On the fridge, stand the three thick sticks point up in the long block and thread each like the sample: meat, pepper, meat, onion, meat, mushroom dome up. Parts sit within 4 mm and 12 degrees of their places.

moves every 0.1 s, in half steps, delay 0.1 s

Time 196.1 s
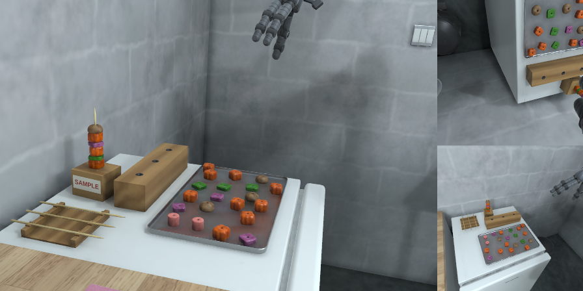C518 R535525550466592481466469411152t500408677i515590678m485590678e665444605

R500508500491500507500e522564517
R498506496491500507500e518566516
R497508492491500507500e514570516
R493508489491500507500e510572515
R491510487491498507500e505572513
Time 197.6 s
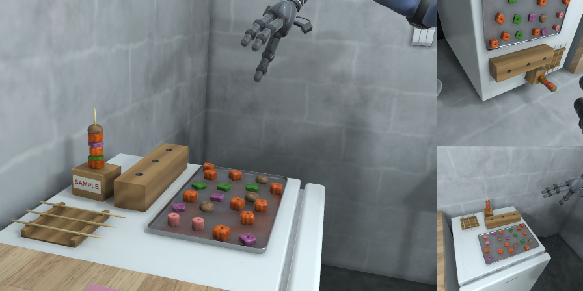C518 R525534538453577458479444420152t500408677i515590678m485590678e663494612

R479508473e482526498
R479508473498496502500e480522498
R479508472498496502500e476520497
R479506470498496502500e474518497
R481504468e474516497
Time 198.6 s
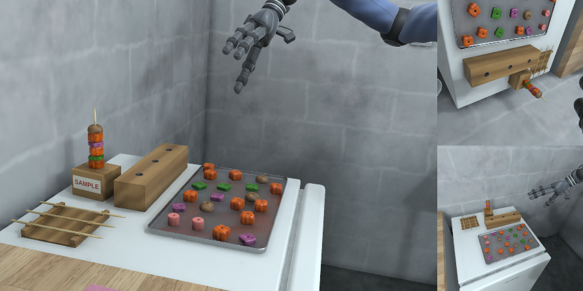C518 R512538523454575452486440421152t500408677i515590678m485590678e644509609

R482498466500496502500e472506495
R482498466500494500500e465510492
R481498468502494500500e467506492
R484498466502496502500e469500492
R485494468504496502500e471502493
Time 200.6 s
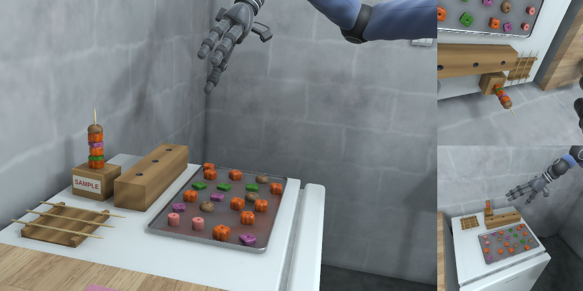C518 R496537496459577452500447415152t500408677i515590678m485590678e609508600

R499494490e492496497
R499496490502498500500
R499496492
R499494494
R501496494
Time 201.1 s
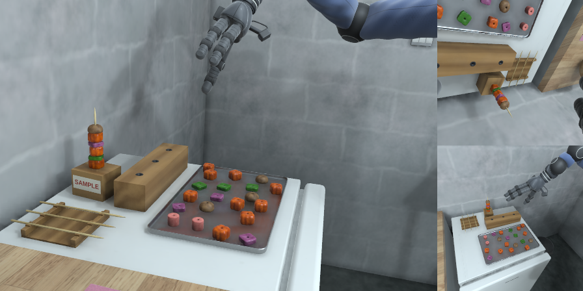C518 R495536495460578452501448414152t500408677i515590678m485590678e606507599

hold
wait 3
R502496496
R503494494
R503494494
hold
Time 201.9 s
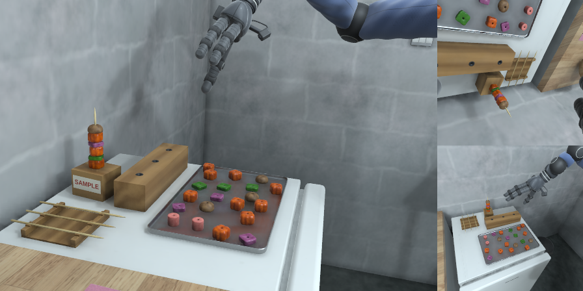C518 R495536494460578452501448414152t500408677i515590678m485590678e606507599

hold
R497500492502500500500t500507500i500494500m500494500e498494500
R492504485502500498500t500512500i500488500m500488500e490490497
R484508478502500498500t500511500i500489500m500489500e483484494
R481512476504502496500t500509499i500490499m500490499e475476491
R477514471507502495500t500507499i500489499m500489499e465474486
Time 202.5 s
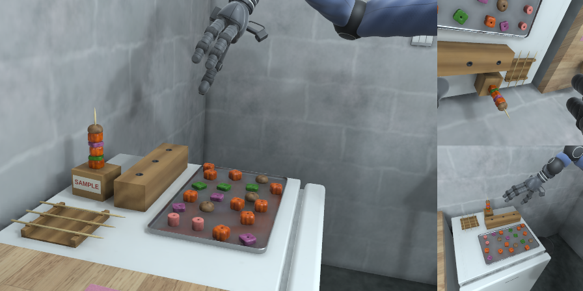C518 R493538491460579453501449414138t500419677i515579679m485579679e602504598

R474516467507502495500t500506500i500489500m500489500e456484479
R468518462507502493500t500506500i500488500m500488500e445476472
R466520460509502493500t500507500i500487500m500487500e443462470
R464522458511504493500t500508500i500488500m500488500e438448465
R464522458511504491500t500508500i500488500m500488500e438444461
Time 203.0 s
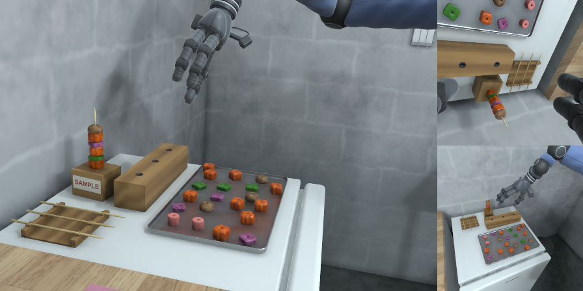C518 R484543483465584459496455411110t500430677i515562678m485562678e588496591

R464522460511504489500t500508500i500488500m500488500e435454454
R464522458511504489500t500509500i500488500m500488500e435452451
R464524458513504491500t500510500i500488500m500488500e436438443
R464522458513504491500t500510500i500488500m500488500e436446439
R466522458513504489500t500510500i500488500m500488500e435452432
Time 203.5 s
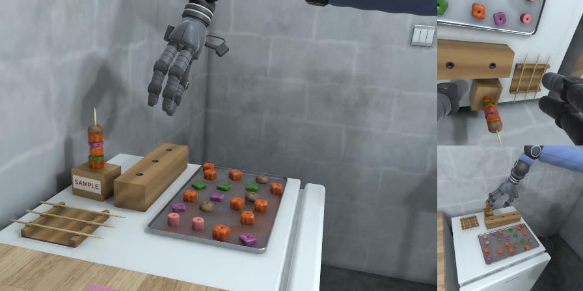C518 R474551472472591469489465407079t500443677i515544678m485544678e569480577

R464522460513504489500t500511500i500488500m500488500e436452426
R464524460513504489500t500512500i500488500m500488500e438448421
R464524458513504489500t500512500i500488500m500488500e441458419
R464522458511504489500t500512500i500488500m500488500e443456413
R464526460511504489500t500512500i500495500m500495500e446464409
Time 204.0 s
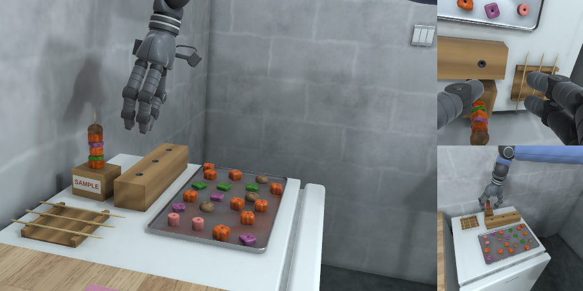C518 R463559461482596480483477404044t500459677i515526678m485526678e552466556

R464522460513504491500t500512500i500495500m500495500
R466524458513502491500t500512500i500497500m500497500e450484406
R466526458511502491500t500502500i500499500m500499500e453480400
R464526460511504493500t500507498i500492498m500492498e457492403
R466528460511504493500t500504500i500499500m500499500
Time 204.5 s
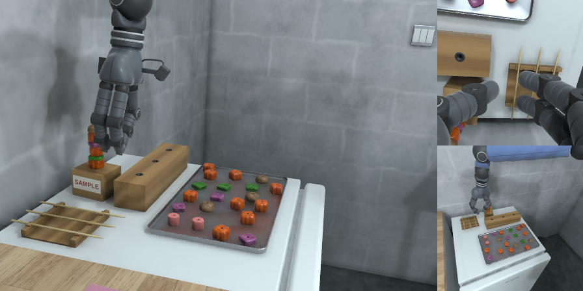C518 R453567451492599491478490403020t500476677i515518678m485518678e538458530

R466528460509502493500e461508399
R466528460507502493500t500501501i500501501m500501501e467502398
R466526460506502497500t500507497i500494498m500494498e470512404
R472526465506502499500t500502500i500501500m500501500
R475526471i500502500m500502500
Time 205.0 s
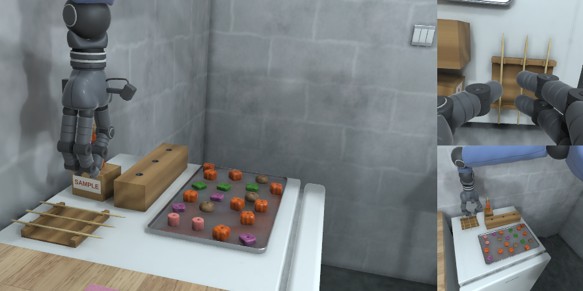C518 R443575440500600499475499403012t500481676i515515678m485515678e529459503

R480524478
R484520480
R492518485
R497518490
R498516496
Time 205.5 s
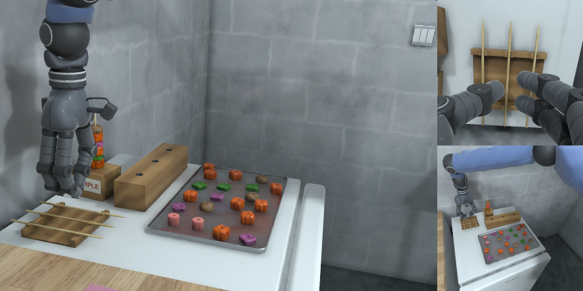C518 R437582435500600500475500403013t500482677i515517678m485517678e525465493

R500512498
R502506498500500500500
hold
hold
hold
R502510498
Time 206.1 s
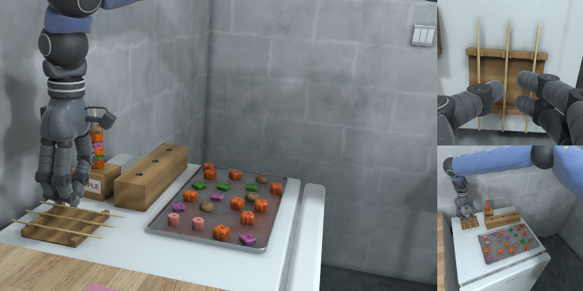C518 R437586434500600500475500403013t500482677i515517678m485517678e525467492

R502524500
R504532504
R502532504
R504534504
R504534502e495526489
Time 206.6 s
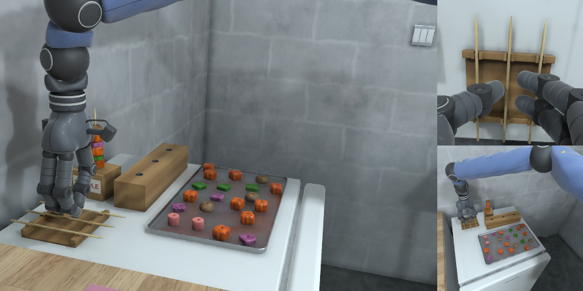C518 R437593435500600500475500403013t500482677i515517678m485517678e524472492

R502528500
R502518498
R502510498
hold
hold
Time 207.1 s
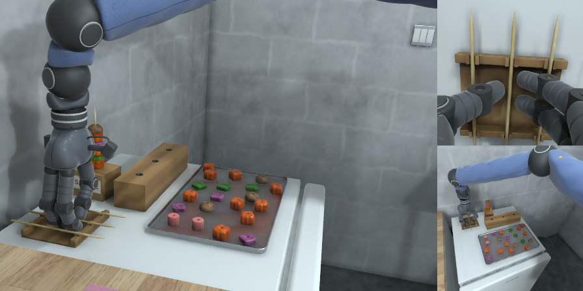C518 R437599436500600500475500403012t500482676i515517678m485517678e524475492

Rt500504500i500496500m500496500
hold
Ri500495500m500496500
Rt500505500i500495500m500495500
Rt500505500i500495500
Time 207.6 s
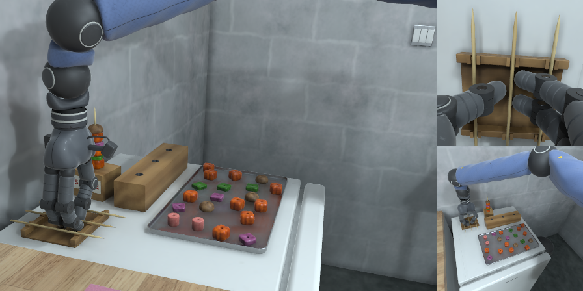C518 R437599436500600500475500403007t500484677i515514678m485514678e524475491

Rt500505500i500495500m500495500
Rt500507499i500500499m500501500
Rt500505499i500499500m500499500
R502496496t500506497i500496498m500496498
R503482494t500508496i500492497m500493497
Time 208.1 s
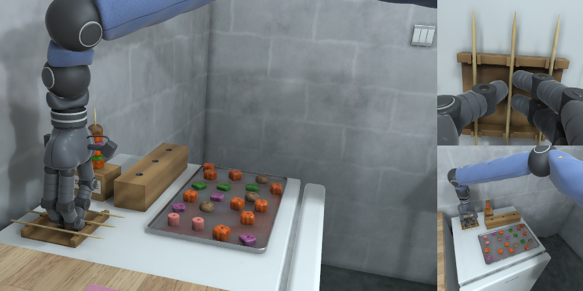C518 R437599436500600501475501403003t500486678i515512678m485512679e523475491

R502456496t500509495i500491496m500491496
R504428498i500492497m500492497
R506408503e508450503
R508400505e508446499
R508394505e510444499
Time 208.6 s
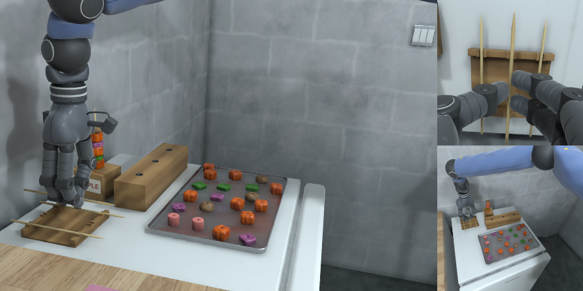C518 R437585436499600500475500403000t500488676i515509678m485510678e525466494

R509394507e514440502
R513394513498502498500e518426498
R514394520493506493500e521432506
R515400524483512486500e520450518
R517414528470524477500e517474532
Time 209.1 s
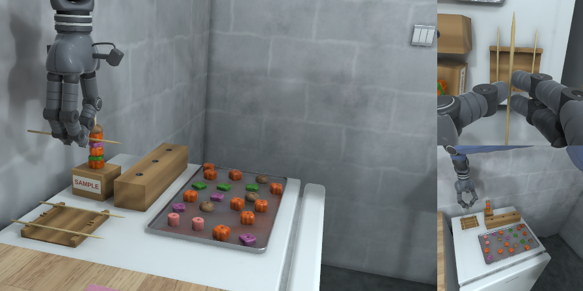C518 R440557440501600497473498404000t500488676i515509678m485510678e531446498

R517428530461530472500e511502545
R517438532459532471500e510512553
R519446530459532469500e511524562
R523452533459532469500e512534572
R524462535459532469500e518548589
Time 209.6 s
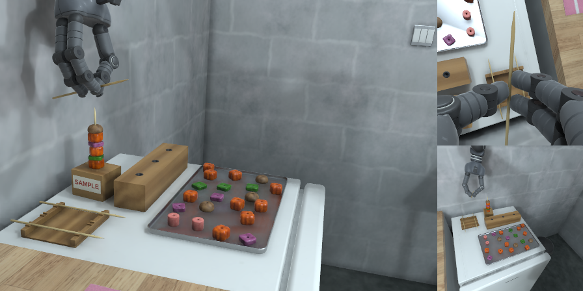C518 R444537447518591462446477419000t500488676i515509678m485510678e537443515

R528468537457532471500
R532480542457532471500
R533492546457532469500
R532504542459530471500
R526518533464526476500
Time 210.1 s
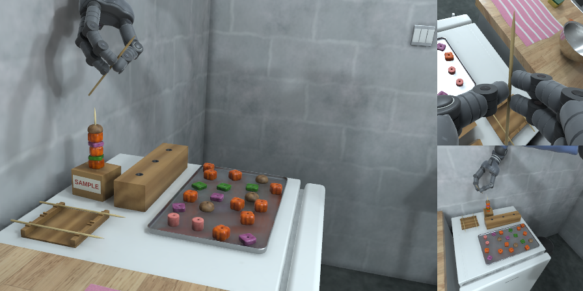C518 R452528458522564426418470450000t500488676i515509678m485510678e546463546

R523526527468522478500
R520530520470522481500
R516534518472522483500
R514536518472520483500
R512540515472520483500e552612538
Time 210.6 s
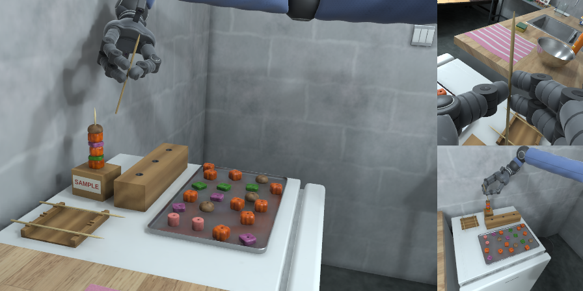C518 R457534465513537408405477477000t500488676i515509678m485510678e560496568

R511546511472520481500e559604535
R511550509472522481500e565608531
R511558507472524481500e569610528
R509566507470524481500e568608520
R508572505472522483500e559598511
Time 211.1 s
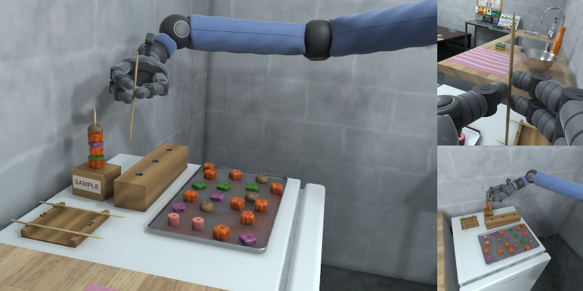C518 R459546468499513401400491499000t500488676i515509678m485510678e576523577

R506562503483514490500
R504542498
R502524496
hold
hold
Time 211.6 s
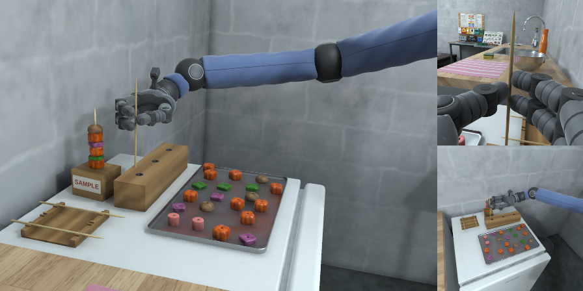C518 R460559469490500400400500510000t500488676i515509678m485510678e584537578

hold
R502498500
R504502502
R506504503
R508504503
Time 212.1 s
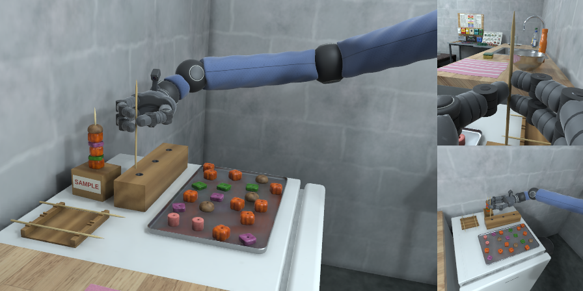C518 R460560470490500400400500510000t500488676i515509678m485510678e585537579

R508502505
R508504505
R506504503
R504504502
R504506500t500508497i500492497
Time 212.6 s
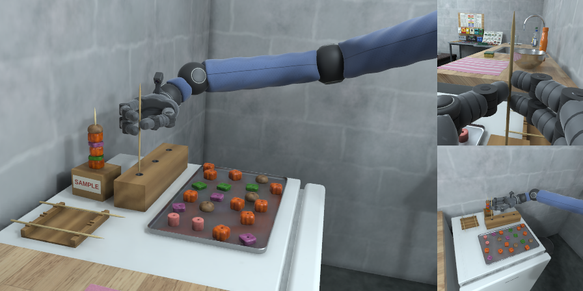C518 R462562472490500401401500510000t500488676i515509678m485510678e586538579

R504508498
R502508498
R502508498
R502506496
hold
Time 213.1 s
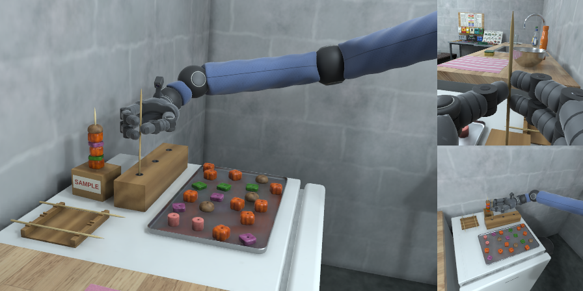C518 R462565472490500400400500510000t500488676i515509678m485509678e586538579

hold
hold
R500506498
R500520498
R500530498
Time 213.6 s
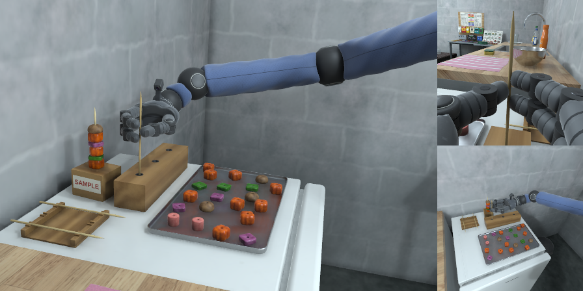C518 R462567472490500400400500510000t500488676i515509678m485509678e586539579

R500536498
R500534498
R500528498
R502518498
hold
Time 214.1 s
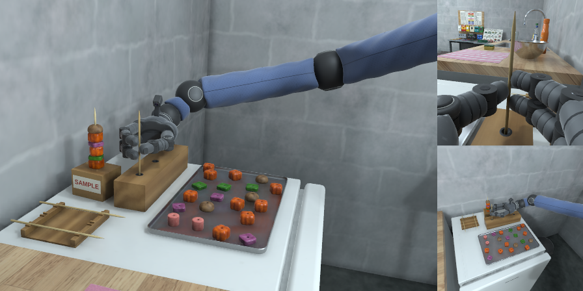C518 R461576472490500400400500510000t500488676i515509678m485509678e585542576

hold
Rt500509496i500494497
Rt500504498i500497499m500497499
R502494498t500499500i500501500m500501500
Rt500498500i500501500m500502500
R502494500t500497500i500503500m500503500
R503488512t500496500i500504500m500504500
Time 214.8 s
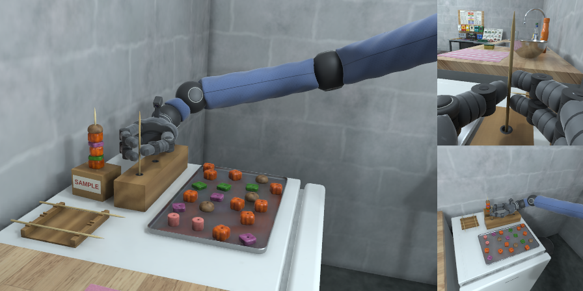C518 R461576472490500400400500510002t500486677i515510678m485511678e585542576

R505478527t500492500i500510500m500509500
R505466529506496505500i500509500m500509500
R504456523513490509500i500507500
R499450512519484512500
R497448506523482515500e442406494
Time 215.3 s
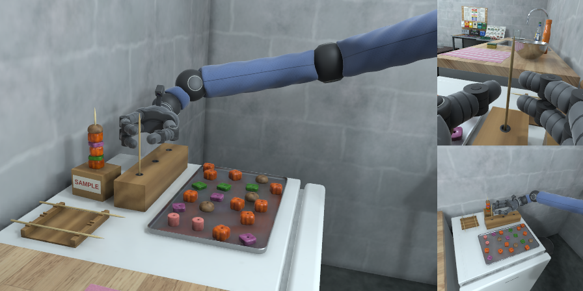C518 R462570478493504400400496507020t500478677i515520678m485520678e584534579

R498446504526480517500e439402483
R498448502526478517500e435398473
R496448498528478517500e430396464
R496452496528478517500e430394458
R493454489530476519500e426392443
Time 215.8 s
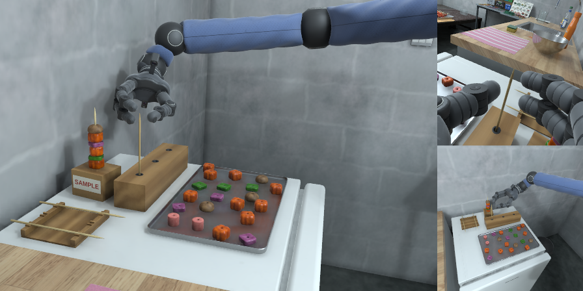C518 R461558480508526404403481487022t500477676i515521678m485521678e570510576

R490454483530476519500e427390436
R489456477532474520500
R485464468534474522500
R483466458538472524500
R481478454541470527500
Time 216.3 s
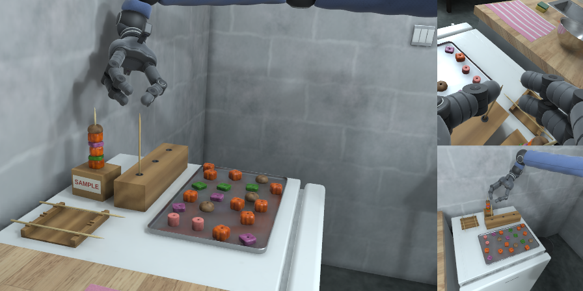C518 R458548476520553417413471461022t500477676i515521678m485521678e555481562

R478486447543468527500
R478498443543466527500
R478504443543466529500
R480510443543468529500e466424390
R480516441543468529500e472436392
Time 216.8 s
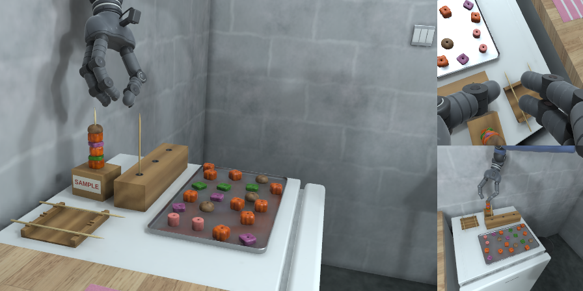C518 R451547464522583449437472427022t500477676i515521678m485521678e542454535

R481522439543468531500e471456396
R479530435543468531500e471476398
R478538429541470529500
R474550423535474526500
R472560422522484517500
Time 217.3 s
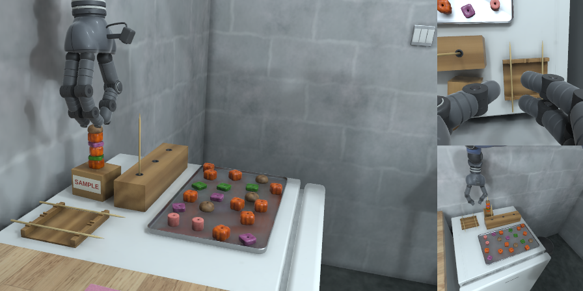C518 R444555449507599490468492406022t500477676i515521678m485521678e535442508

R472570424509494507500
R473578431
R477584437e472568426
R483582450
R490576461
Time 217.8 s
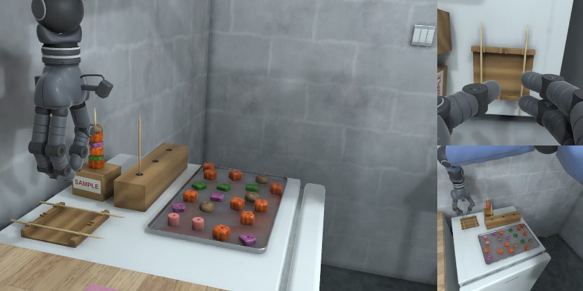C518 R435577429501600500475500403022t500477676i515521678m485521678e526457482

R498562478
R501544490
R502522498
hold
hold
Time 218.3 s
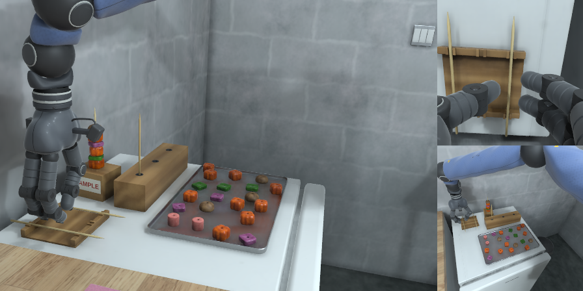C518 R434589426500600500475500403022t500477676i515521678m485521678e524465479

hold
R502510496
R504524496
R504532498500498500500
R504532498
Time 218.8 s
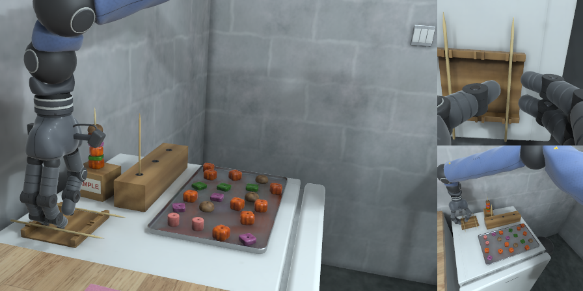C518 R434592426500600500475500403022t500477676i515521678m485521678e523467479

R504528496
R504520496
R502508498
hold
hold
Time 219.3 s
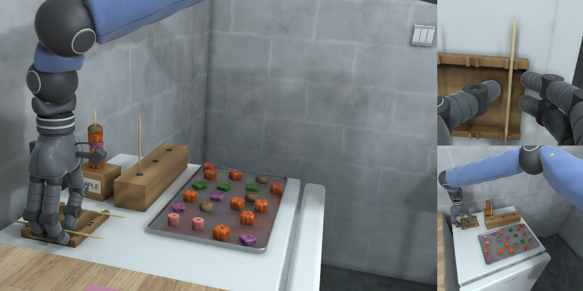C518 R435599426500600500476500403022t500477676i515521678m485521678e523471479

hold
Rt500505500i500495500m500496500
hold
Rt500505500m500496500
Rt500505500i500495500m500495500
Rt500505500i500495500
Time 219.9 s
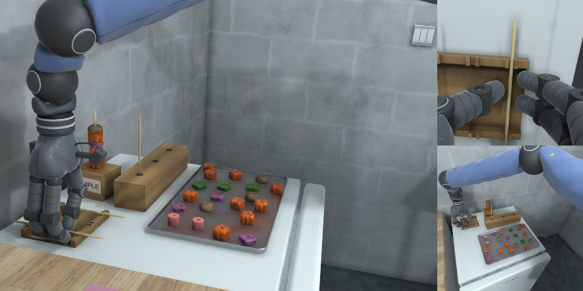C518 R435599426500600500476500403012t500482676i515517678m485517678e523471479

Rt500505500i500495500m500495500
Rt500505500i500495500m500495500
Rt500505500i500495500m500495500
Rt500499500i500499500m500495500
Rt500502499i500498499m500499499
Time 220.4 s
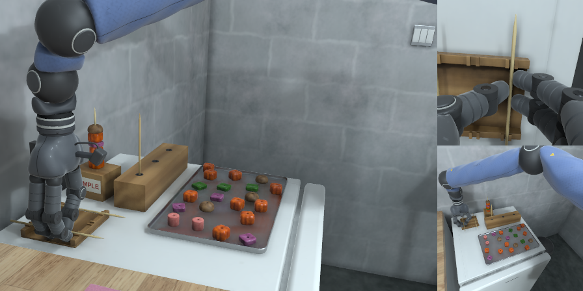C518 R435599426500600500475500403001t500488677i515511679m485511678e523471479

Rt500506497i500495498m500497498
Rt500511495i500493497m500495497
R502490498i500493497m500494497
R502474498
R502452498i500493497m500493498e503476492
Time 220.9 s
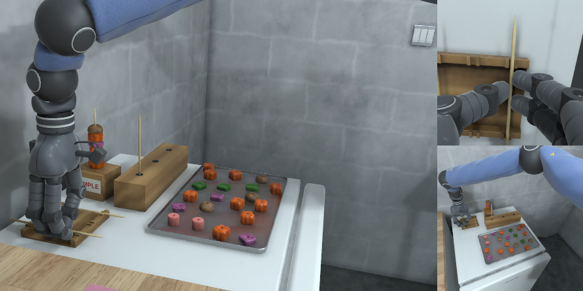C518 R435598426500600500475500403000t500489676i515511678m485511678e523471479

R504432500e506460497
R508414505e509452505
R509402513e511446507
R513400524500504500500
R519402532500510500500
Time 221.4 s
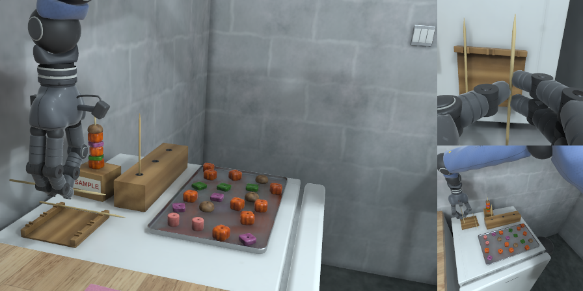C518 R436574429499600500474499403000t500489676i515510678m485511678e527453486

R523406543500520498500
R528412551500534498500
R530420558500546498500e522464555
R532434558500552498500e521472551
R530446556497554492500e519478542
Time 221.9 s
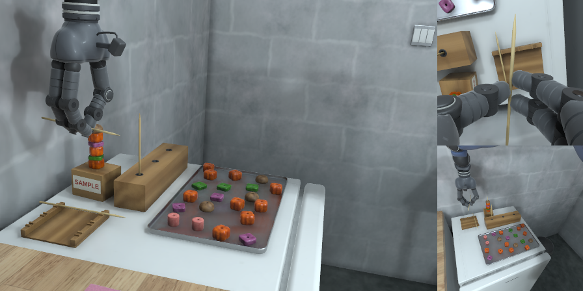C518 R442553442499600499448499415000t500489676i515510678m485511678e533442500

R524458551488552483500e516488540
R521466547478548477500e511508549
R521476547471544475500e513516560
R519482546465538474500e518530574
R519480544460536477500
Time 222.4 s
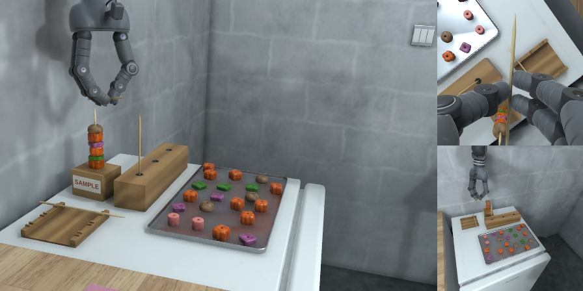C518 R449543455512597479415499447000t500489676i515510678m485511678e539439516

R521486545456534479500
R521490545454532481500
R523492545450528482500
R523494545447526484500
R525498547445522486500
